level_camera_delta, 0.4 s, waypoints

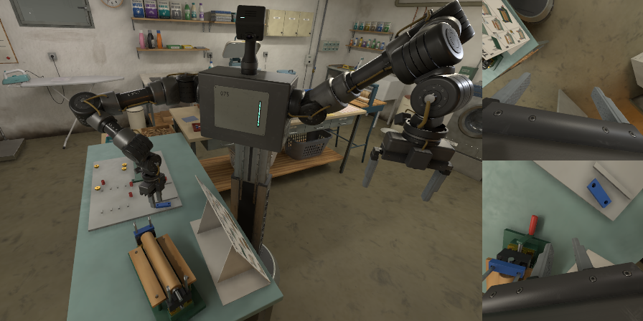R -334 696 774, 0 100 0, 32 0 95, 34. L 362 311 419, 0 100 0, 94 0 -35, 110. Base. Camera 1668, 2 52 85, 100 -5 0

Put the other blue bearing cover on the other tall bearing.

R508587622500441500500 L500500500 B500500500
